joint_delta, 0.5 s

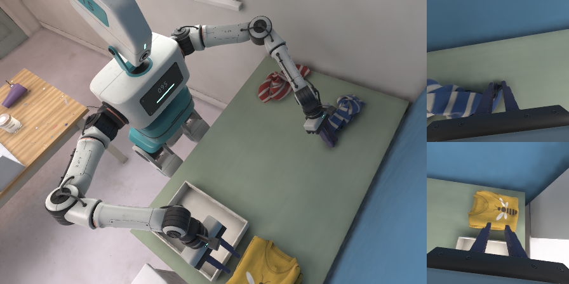R joints 115 50 -119 85 -89 59 36, 637 -336 171, 47 -1 -88, -1 -100 0, 39. L joints 94 33 -122 67 80 -38 -135, 711 278 19, 55 0 -83, -1 -100 0, 23. Torso joints 301. Base. Camera 770 -321 1004, -43 30 -85, 80 57 -20

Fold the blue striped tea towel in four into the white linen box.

R500499500499501500499500 L496499502496508499493485 B500500500
